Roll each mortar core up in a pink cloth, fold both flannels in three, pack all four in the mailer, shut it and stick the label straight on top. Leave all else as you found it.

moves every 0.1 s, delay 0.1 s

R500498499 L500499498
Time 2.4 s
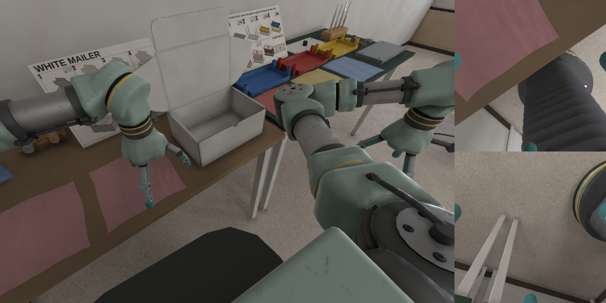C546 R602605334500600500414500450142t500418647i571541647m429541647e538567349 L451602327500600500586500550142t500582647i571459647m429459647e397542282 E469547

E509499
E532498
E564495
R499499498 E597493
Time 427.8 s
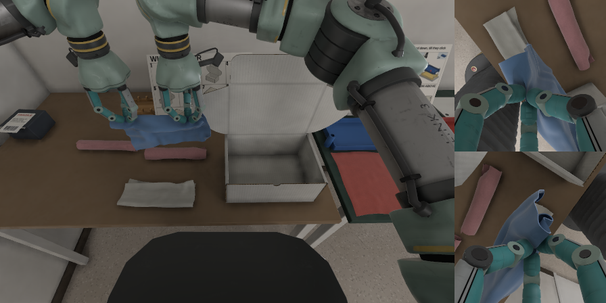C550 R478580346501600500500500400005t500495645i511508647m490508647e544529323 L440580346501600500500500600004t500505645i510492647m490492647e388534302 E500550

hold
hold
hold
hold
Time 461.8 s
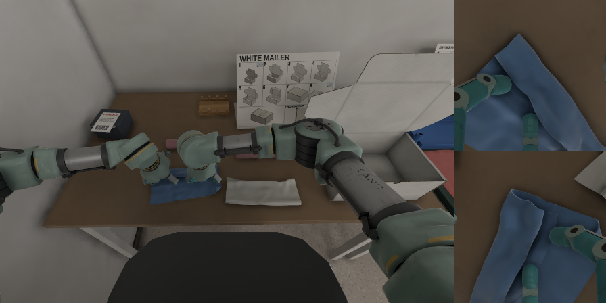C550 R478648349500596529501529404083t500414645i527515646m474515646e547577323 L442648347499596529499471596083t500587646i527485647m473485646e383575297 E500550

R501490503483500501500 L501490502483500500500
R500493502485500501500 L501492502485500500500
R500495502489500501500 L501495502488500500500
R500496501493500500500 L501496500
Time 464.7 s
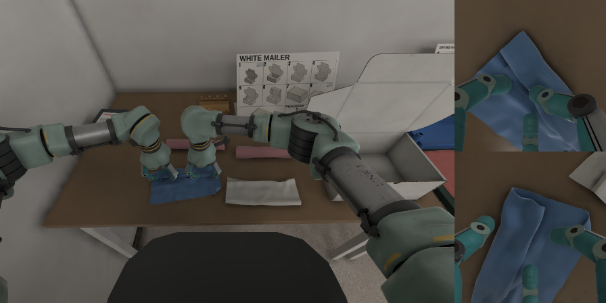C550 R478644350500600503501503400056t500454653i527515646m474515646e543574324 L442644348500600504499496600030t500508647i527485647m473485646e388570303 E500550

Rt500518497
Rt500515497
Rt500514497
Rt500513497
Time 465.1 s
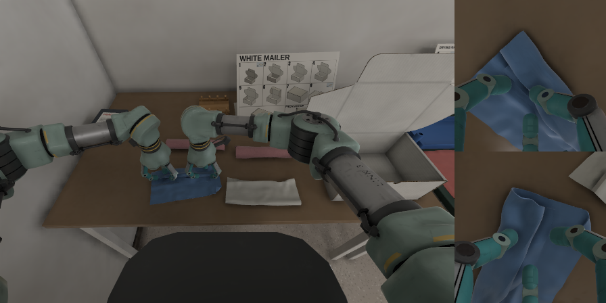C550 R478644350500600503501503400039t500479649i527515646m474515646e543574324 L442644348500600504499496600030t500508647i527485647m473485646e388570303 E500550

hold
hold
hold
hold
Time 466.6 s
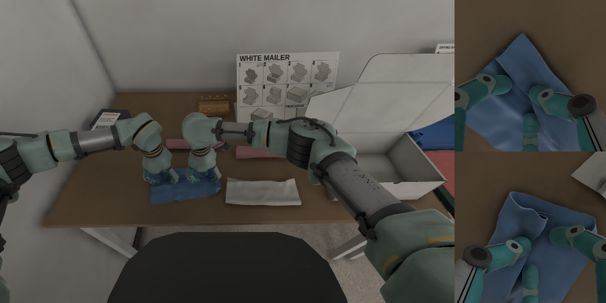C550 R478649349500600503501503400030t500492646i527515646m474515646e543577322 L442650348500600504499496600030t500508647i527485647m473485646e389573303 E500550

R501502499 L501502499
hold
hold
Lt500507499
hold
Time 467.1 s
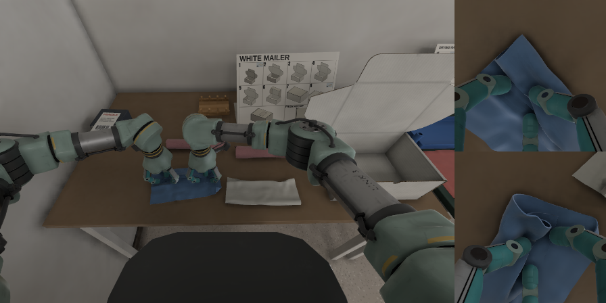C550 R478650349500600503501503400030t500492646i527515646m474515646e543578323 L442650348500600504499496600030t500507646i526485647m473485646e389574303 E500550

Lt500507498
Lt500510500
Lt500512501
Lt500514502
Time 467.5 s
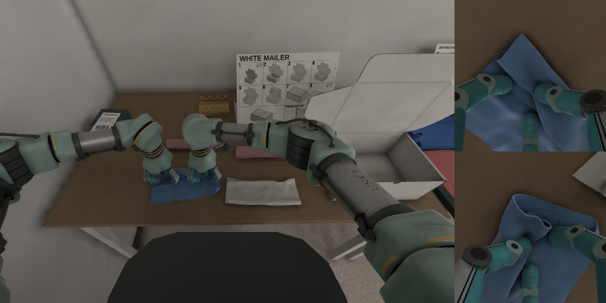C550 R478650349500600503501503400030t500492646i527516646m474515646e543578323 L442650348500600504499496600035t500516644i526485646m473485646e389574303 E500550

Lt500513501
Lt500509501
hold
hold
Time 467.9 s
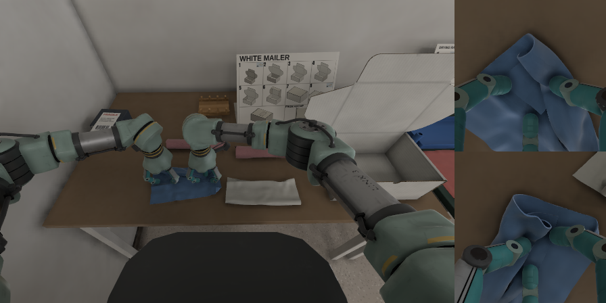C550 R478650349500600503501503400030t500492646i527516646m474515646e543578323 L442650348500600504499496600046t500532646i526485646m473485646e389574303 E500550

Rt500498500
Rt500493498
hold
Rt500491499
Rt500487502
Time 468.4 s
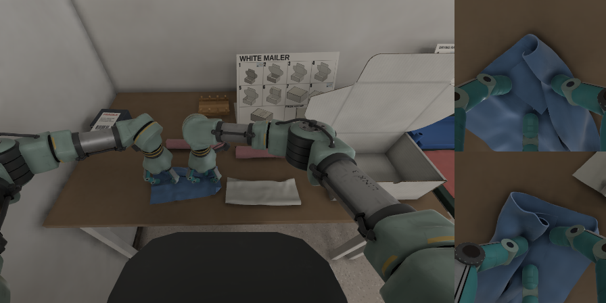C550 R478650349500600503501503400033t500487644i527515646m474515646e543578322 L442650348500600504499496600046t500533646i526485646m473485646e389574303 E500550

Rt500486502
Rt500485502
Rt500485501
Rt500485501
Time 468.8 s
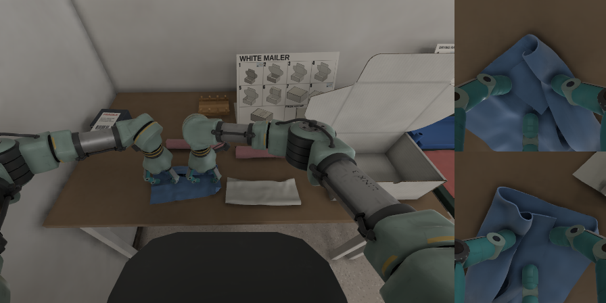C550 R478650349500600503501503400043t500472646i527515646m474515646e543578322 L442650348500600504499496600046t500533646i526485646m473485646e389574303 E500550

Rt500488500
hold
hold
hold
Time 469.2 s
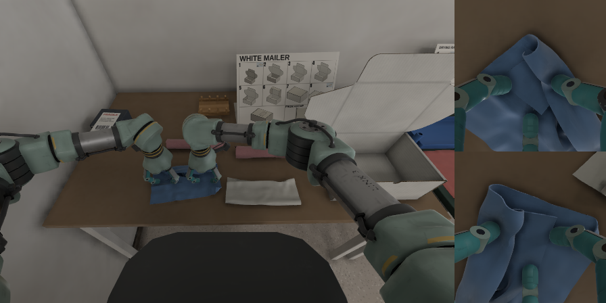C550 R478650349500600503501503400054t500456646i527515646m474515646e543578322 L442650348500600504499496600046t500533646i526485646m473485646e389574303 E500550

hold
Lt500519501
Lt500520501
Lt500520500
Lt500516499
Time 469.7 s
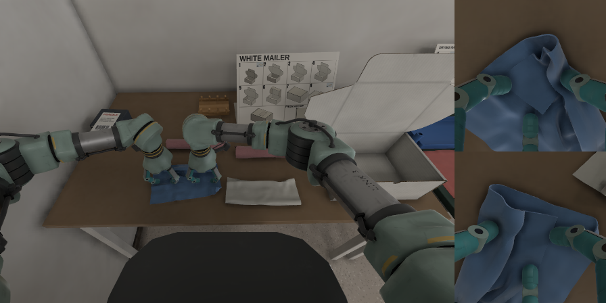C550 R478650349500600503501503400054t500456646i527515646m474515646e543578322 L442650348500600504499496600056t500547648i526485646m473485646e389574303 E500550

hold
hold
hold
Lt500501500
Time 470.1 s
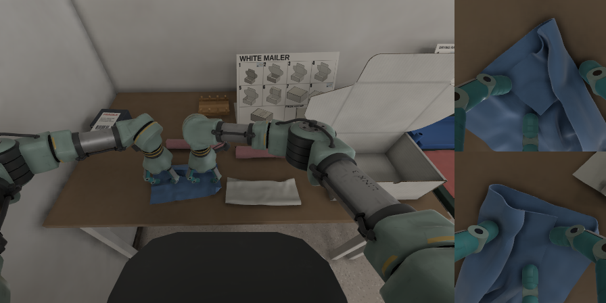C550 R478650349500600503501503400054t500456646i527515646m474515646e543578322 L442650348500600504499496600066t500563647i526485646m473485646e389574303 E500550

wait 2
Rt500483500
hold
Rt500486500
Rt500491500
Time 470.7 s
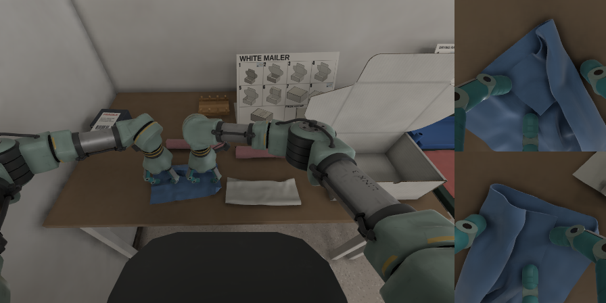C550 R478650349500600503501503400064t500441647i527515646m474515646e543578322 L442650348500600504499496600067t500563647i526485646m473485646e389574303 E500550

Rt500493500
Rt500494500
hold
hold
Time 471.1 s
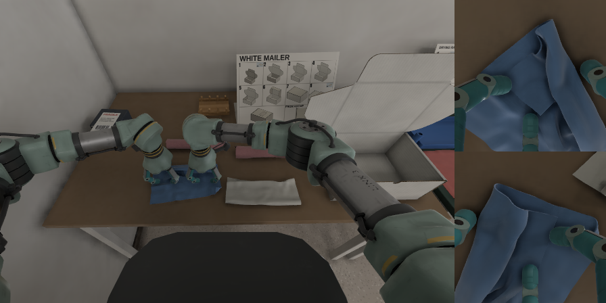C550 R478650349500600503501503400070t500432647i527515646m474515646e543578322 L442650348500600504499496600067t500563647i526485646m473485646e389574303 E500550

hold
R502497499 L501498498
R502494499501501500500 L501494498500499500500
R502489499501503500500 L500489499500498500500
R502485498500505500500 L500485499500496500500
R502484498500508500500 L499483499500492499500
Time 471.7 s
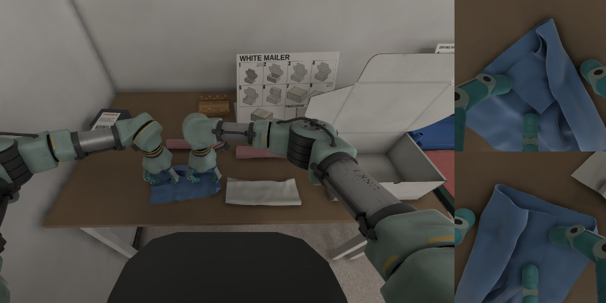C550 R478649349500600504499504400071t500431647i527515646m474515646e543577323 L442649348499600504498496600067t500563647i527485647m473485646e389573303 E500550

R503484498500511500500 L499484499500488499500
R503488498500515500500 L500487499500484500500
R503491499499517500500 L501491499499481500500
R502494499499519501500 L501494499499479500500
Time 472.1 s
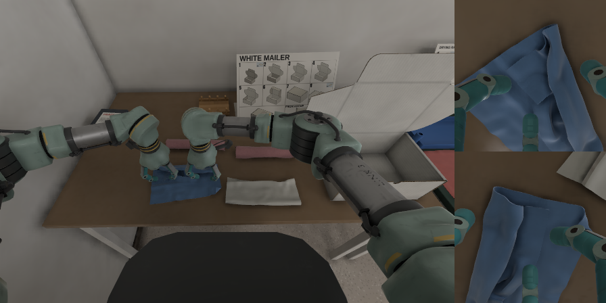C550 R478644349500600504487504401071t500431647i527515646m474515646e544574324 L442644348500600504485496599067t500563647i527485647m473485646e387571303 E500550

R502495498499519501500 L501495500499478500500
R502496498499519501500 L501496500499478500500
R502496497498519500500 L501496500499479500500
R502496498499519500500 L501496500499479500500
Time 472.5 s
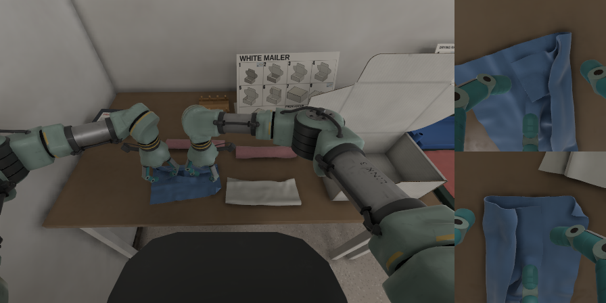C550 R479643348500600502464502407071t500431647i527515646m474515646e545572324 L442643348499600502460498592067t500563647i527485647m473485646e388572303 E500550

R501496498499519500500 L501497500499478500500
R501497498499518501500 L501498499499478499500
R501498497499518501500 L501498499499478499500
R502499498499518500500 L501498499499479499500
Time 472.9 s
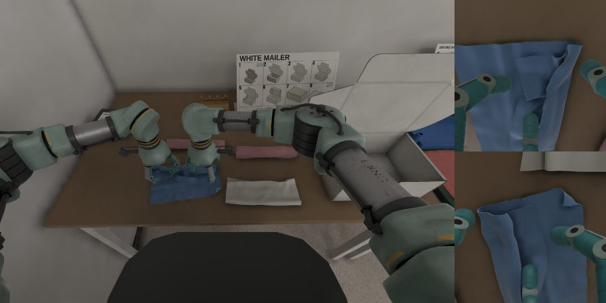C550 R479642348500600501444501417071t500431647i527515646m474515646e545570325 L442642348499600501437499578067t500563647i527485647m473485646e389574303 E500550

R501499498500519500500 L502498500499478500500
R500499498500519500500 L502499500500478500500
R500499498500518501500 L503500500500478500500
R500499498500518501500 L503500500500479499500
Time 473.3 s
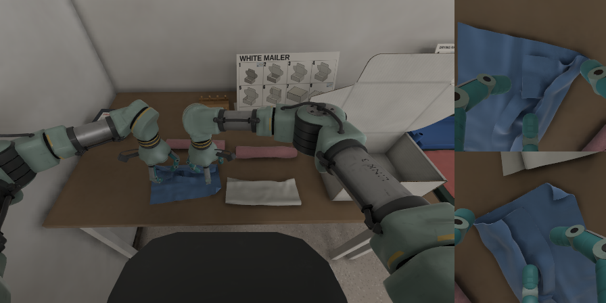C550 R479642348500600500426500432071t500431647i527515646m474515646e545569325 L442642348500600499419501558067t500563647i527485647m473485646e389575303 E500550

R500499498500518501500 L505500500500479499500
R500500498500518500500 L505500500500479499500
R499500498500518500500 L505500499499478499500
R499501498500518501500 L505500500500478499500
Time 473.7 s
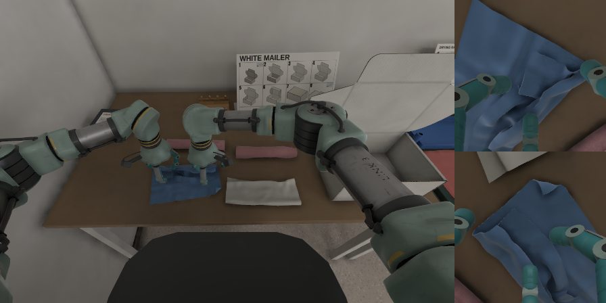C550 R479642347499600500413499450071t500431647i527515646m474515646e545568325 L443642349501600499406502535067t500563647i527485647m473485646e390578302 E500550

R499501499500518501500 L505501499500479499500
R499501499500515501500 L505501500500482499500
R499500499500511500500 L504500499500486499500
R500500498500506500500 L503500499500492500500
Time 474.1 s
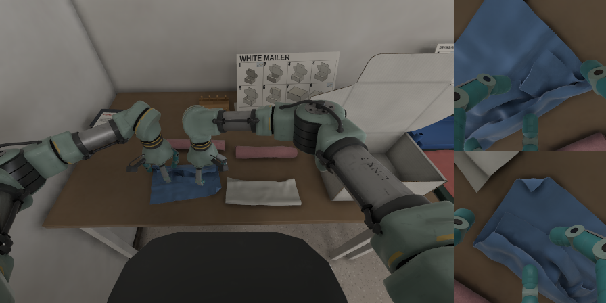C550 R478643347498600500405498470071t500431647i527515646m474515646e544568325 L445643349503600500401503510067t500563647i527485647m473485646e391581302 E500550

R501499499500503500500
R501499499
hold
hold
